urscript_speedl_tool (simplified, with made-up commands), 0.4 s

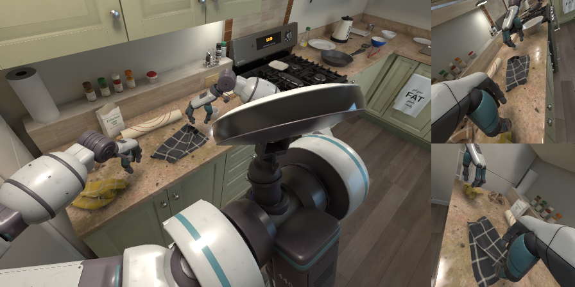R -49 733 900, -4 100 0, -100 -4 -2, 44, tips 21 26 153, 30 90 155, 5 90 154. L -308 737 602, -1 100 1, -15 1 -99, 38, tips 21 -29 153, 30 -87 155, 6 -87 154. Base. Camera 1796, 3 71 71, 100 -4 0

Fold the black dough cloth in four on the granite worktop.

right: speedl(in_tool([-0.016, -0.034, 0.162, 0.04, 0.01, -0.03]), a=5)
right: rq_move(162)
right: set_thumb([0.000, 0.000, 0.000])
right: set_index([0.000, 0.000, 0.000])
right: set_middle([0.000, 0.000, 0.000])
left: speedl(in_tool([0.000, 0.000, 0.000, 0.00, 0.00, 0.00]), a=5)
left: rq_move(174)
left: set_thumb([0.000, 0.000, 0.000])
left: set_index([0.000, 0.000, 0.000])
left: set_middle([0.000, 0.000, 0.000])
set_base([0.000, 0.000, 0.000])
